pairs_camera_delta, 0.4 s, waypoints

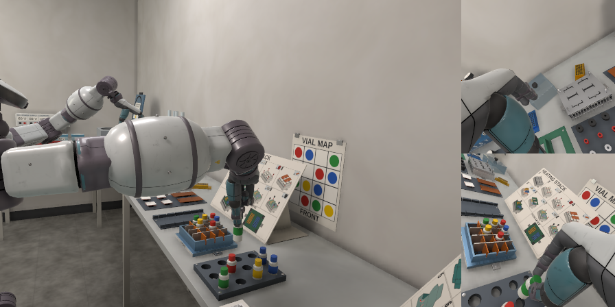R 23 164 802, -5 96 28, 31 -26 92, 3, tips 21 40 153, 24 73 155, 9 54 80. L -514 -118 1593, -5 99 16, -84 4 -55, 119, tips 22 14 152, 30 -130 154, 6 -130 154. Base. Camera 458, 5 -99 -16

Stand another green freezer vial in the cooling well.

R: position x=-19 y=-20 z=+98 rotation rx=+0.2 ry=+0.0 rz=+0.0 grip=-3 thumb thumb_x=+1 thumb_y=+10 thumb_z=-3 index index_x=+2 index_y=-10 index_z=-3 middle middle_x=+0 middle_y=+2 middle_z=-2 | L: position x=+0 y=+0 z=+0 | base forward=+0 left=+0 turn_left=+0.0
